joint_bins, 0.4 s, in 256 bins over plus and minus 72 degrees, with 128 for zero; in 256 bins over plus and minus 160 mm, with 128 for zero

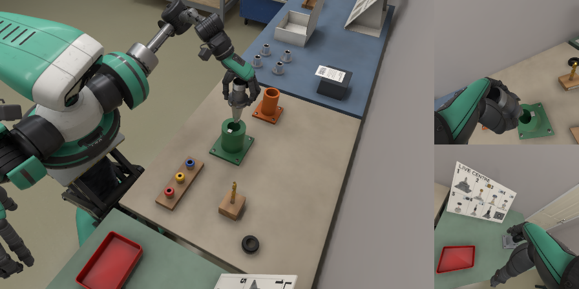R joints 156 63 -86 105 -87 115 -122, 415 -294 1234, 0 0 -100, 93 -36 0, 96, tips 15 -12 123, 21 106 124, 4 106 125, -13 107 122, -28 104 102. L joints 16 110 29 116 97 -82 57, 466 329 1118, 4 -12 -99, -94 -35 1, 55, tips 16 -12 125, 24 -82 125, 6 -81 125, -10 -43 56, -22 -41 51. Torso joints 169. Base. Camera 796 -253 1708, -36 52 -78, 81 59 1

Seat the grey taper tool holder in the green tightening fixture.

128 128 128 128 128 128 128 255 128 128 128 128 128 128 128 128 128 128 128 128 128 128 128 128 127 127 130 127 129 130 106 128 128 128 128 128 128 128 128 128 128 128 128 128 128 128 128 128 128 128
